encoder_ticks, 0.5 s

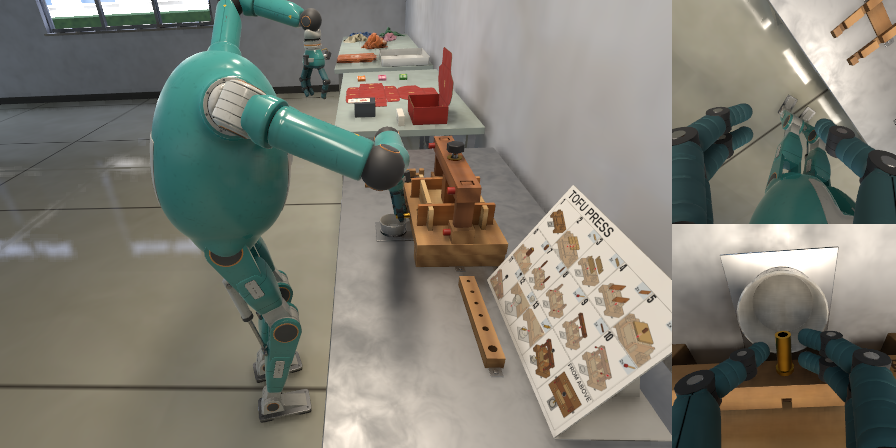R joints 65 47 -70 107 58 -84 1, 441 -147 803, 17 -6 -98, 31 95 0, 25, tips 0 -22 145, 12 20 147, -12 20 146. L joints -3 126 20 125 -57 75 -20, 310 331 1070, 1 0 -100, 51 -86 0, 56, tips 0 37 146, 12 -36 147, -12 -36 146. Torso joints 481. Base. Camera 0 -1159 1418, 20 84 -51, 96 -26 -5
2788,2587,1256,3266,2708,1093,2064,25,0,-22,145,12,20,147,-12,20,146,2015,3482,2279,3470,1394,2900,1825,56,0,37,146,12,-36,147,-12,-36,146,481,0,0,2048

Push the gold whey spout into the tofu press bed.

2824,2616,1294,3362,2763,1019,2116,46,0,-32,145,12,31,147,-12,31,146,2015,3482,2279,3470,1394,2900,1825,56,0,38,146,12,-36,147,-12,-36,146,481,0,0,2048
